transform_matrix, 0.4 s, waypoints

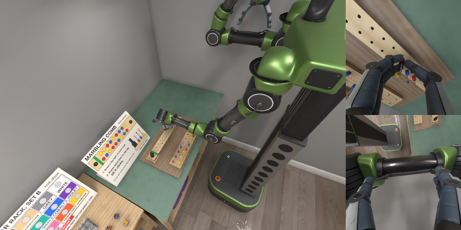R 261 -219 1526, 0 0 -100, 100 0 0, 126, tips 0 -75 146, 12 74 147, -12 74 147. L 624 216 875, -1 0 -100, 71 -70 -1, 1, tips 0 10 145, 12 -9 146, -12 -7 147. Base. Camera 77 759 1898, 42 -50 -76, -83 -55 -9
right matrix: 0.000 1.000 -0.002 0.261 1.000 0.000 -0.001 -0.219 -0.001 -0.002 -1.000 1.526; gripper: 0.126; thumb: 0.000 -0.075 0.146; index: 0.012 0.074 0.147; middle: -0.012 0.074 0.147
left matrix: 0.699 0.715 -0.006 0.624 0.715 -0.699 0.004 0.216 -0.002 -0.007 -1.000 0.875; gripper: 0.001; thumb: 0.000 0.010 0.145; index: 0.012 -0.009 0.146; middle: -0.012 -0.007 0.147
base: 0.000 0.000 0.000

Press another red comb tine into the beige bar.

right matrix: 0.000 1.000 -0.002 0.260 1.000 0.000 0.000 -0.219 0.000 -0.002 -1.000 1.526
left matrix: 0.699 0.715 0.000 0.623 0.715 -0.699 0.006 0.216 0.004 -0.004 -1.000 0.864; gripper: 0.000; thumb: 0.000 0.007 0.144; index: 0.012 -0.006 0.146; middle: -0.012 -0.005 0.146
